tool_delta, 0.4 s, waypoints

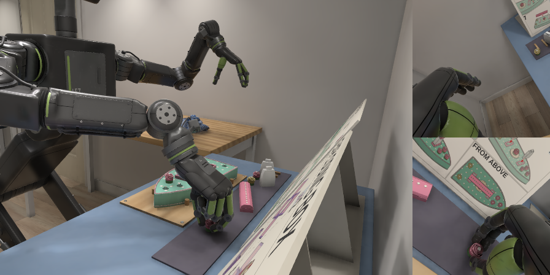R 25 299 513, 0 100 0, 92 0 -40, 14, tips 14 31 124, 24 62 126, 6 58 125, -10 40 63, -21 40 57. L 92 59 1129, 0 100 0, -92 0 39, 96, tips 15 12 123, 21 -106 124, 4 -106 125, -13 -107 122, -28 -104 102. Base. Camera 1104, 1 24 97, 100 -6 0

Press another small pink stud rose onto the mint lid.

R534454474500500480486t502513496i499493498m500495498r500500496l500501497 L499500500500500500500 B500501500
